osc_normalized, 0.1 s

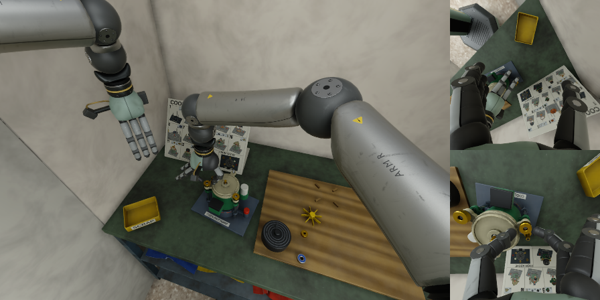R 566 56 1036, -1 1 -100, 24 97 1, 28, tips 0 -24 145, 23 101 131, 0 22 146, -23 100 132. L 587 245 1225, -1 0 -100, 87 49 0, 126, tips 0 76 145, 23 -74 147, 0 -74 147, -23 -74 147. Base. Head -1 45. Camera 138 0 1618, 70 -1 -71, -2 -100 0

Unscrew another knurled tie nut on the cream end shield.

[0.001, 0.005, -0.003, 0.000, 0.001, -0.050, 0.55, 0.000, 0.007, 0.000, 0.000, 0.000, 0.000, 0.000, 0.000, 0.000, 0.000, 0.000, 0.000, -0.001, 0.002, 0.000, 0.000, 0.000, 0.000, -1.00, 0.000, 0.000, 0.000, 0.000, 0.000, 0.000, 0.000, 0.000, 0.000, 0.000, 0.000, 0.000, 0.000, 0.000, 0.000, 0.000, 0.000]
